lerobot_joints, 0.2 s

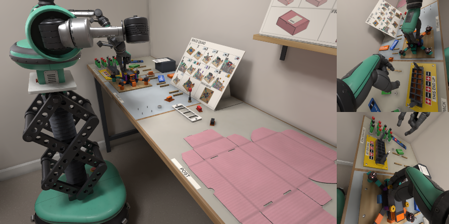R joints 96 18 -105 113 58 -47 47, 360 133 92, 1 0 -100, 48 88 1, 5, tips 12 36 123, 24 58 125, 5 54 124, -10 42 57, -21 41 51. L joints 71 102 -67 118 117 -58 -41, 384 353 185, 0 0 -100, -64 77 0, 21, tips 15 -22 125, 16 -72 125, 6 -44 75, -10 -40 66, -21 -39 60. Torso joints 294. Base. Camera 3 -1163 494, 40 79 -47, 89 -46 -1
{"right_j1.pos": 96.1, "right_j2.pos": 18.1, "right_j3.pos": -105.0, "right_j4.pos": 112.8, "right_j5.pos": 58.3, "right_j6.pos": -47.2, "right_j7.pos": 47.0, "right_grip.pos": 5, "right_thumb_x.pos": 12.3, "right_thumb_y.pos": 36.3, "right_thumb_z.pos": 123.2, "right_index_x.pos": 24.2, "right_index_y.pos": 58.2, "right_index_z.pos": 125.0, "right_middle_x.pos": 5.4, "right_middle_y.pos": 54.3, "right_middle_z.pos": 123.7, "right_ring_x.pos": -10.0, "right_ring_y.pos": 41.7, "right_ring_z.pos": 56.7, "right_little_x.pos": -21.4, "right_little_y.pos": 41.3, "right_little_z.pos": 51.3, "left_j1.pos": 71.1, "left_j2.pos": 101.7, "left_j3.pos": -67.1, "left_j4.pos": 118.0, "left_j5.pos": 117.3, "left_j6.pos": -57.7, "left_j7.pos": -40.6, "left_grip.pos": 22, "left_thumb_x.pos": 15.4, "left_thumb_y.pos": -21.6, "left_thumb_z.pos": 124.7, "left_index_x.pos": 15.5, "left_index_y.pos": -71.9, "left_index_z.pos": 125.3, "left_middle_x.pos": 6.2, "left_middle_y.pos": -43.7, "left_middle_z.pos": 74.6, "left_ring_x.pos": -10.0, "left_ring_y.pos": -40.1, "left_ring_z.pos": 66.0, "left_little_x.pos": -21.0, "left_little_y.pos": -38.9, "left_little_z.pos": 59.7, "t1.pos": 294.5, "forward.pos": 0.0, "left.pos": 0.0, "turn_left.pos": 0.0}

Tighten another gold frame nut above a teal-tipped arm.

{"right_j1.pos": 96.2, "right_j2.pos": 17.9, "right_j3.pos": -104.9, "right_j4.pos": 112.6, "right_j5.pos": 58.4, "right_j6.pos": -47.3, "right_j7.pos": 47.0, "right_grip.pos": 0, "right_thumb_x.pos": 18.3, "right_thumb_y.pos": 47.3, "right_thumb_z.pos": 120.2, "right_index_x.pos": 22.2, "right_index_y.pos": 51.2, "right_index_z.pos": 123.0, "right_middle_x.pos": 5.4, "right_middle_y.pos": 51.3, "right_middle_z.pos": 122.7, "right_ring_x.pos": -10.4, "right_ring_y.pos": 41.9, "right_ring_z.pos": 56.7, "right_little_x.pos": -21.1, "right_little_y.pos": 41.3, "right_little_z.pos": 51.1, "left_j1.pos": 71.1, "left_j2.pos": 101.8, "left_j3.pos": -67.1, "left_j4.pos": 118.0, "left_j5.pos": 117.3, "left_j6.pos": -57.7, "left_j7.pos": -40.7, "left_grip.pos": 22, "left_thumb_x.pos": 15.5, "left_thumb_y.pos": -21.6, "left_thumb_z.pos": 124.8, "left_index_x.pos": 15.5, "left_index_y.pos": -70.9, "left_index_z.pos": 125.4, "left_middle_x.pos": 5.4, "left_middle_y.pos": -43.8, "left_middle_z.pos": 75.2, "left_ring_x.pos": -10.1, "left_ring_y.pos": -40.1, "left_ring_z.pos": 66.5, "left_little_x.pos": -20.8, "left_little_y.pos": -38.9, "left_little_z.pos": 59.7, "t1.pos": 294.5, "forward.pos": 0.1, "left.pos": 0.0, "turn_left.pos": 0.0}
